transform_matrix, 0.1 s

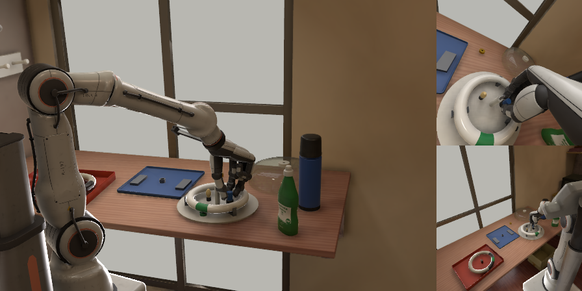R 515 -193 821, -1 1 -100, 96 -27 -1, 15, tips 21 48 176, 33 83 178, 8 85 178, -14 60 80, -31 60 73. Base. Camera -749 -806 1433, 85 43 -31, 44 -90 -3
matrix: 0.275 0.961 -0.013 0.515 0.962 -0.274 0.007 -0.193 0.003 -0.015 -1.000 0.821; gripper: 0.015; thumb: 0.021 0.048 0.176; index: 0.033 0.083 0.178; middle: 0.008 0.085 0.178; ring: -0.014 0.060 0.080; little: -0.031 0.060 0.073
base: 0.000 0.000 0.000

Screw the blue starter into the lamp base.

matrix: 0.105 0.994 -0.009 0.515 0.994 -0.105 0.012 -0.193 0.011 -0.010 -1.000 0.821; index: 0.033 0.083 0.177; ring: -0.014 0.060 0.079
